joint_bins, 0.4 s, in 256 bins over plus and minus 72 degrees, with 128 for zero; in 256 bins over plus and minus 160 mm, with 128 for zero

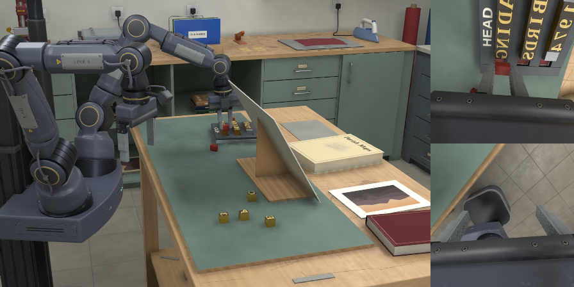R joints 1 -5 -4 90 -20 93 14, 341 -350 1093, -1 0 -100, -35 -94 0, 110. L joints -3 25 -11 86 -17 63 101, 512 306 935, 8 1 -100, 98 20 8, 23. Torso joints 435. Base. Camera 636 -1588 1587, -8 93 -36, 100 9 0

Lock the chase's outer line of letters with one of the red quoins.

128 128 128 128 128 128 128 255 127 129 127 131 126 123 130 0 128 128 128 128
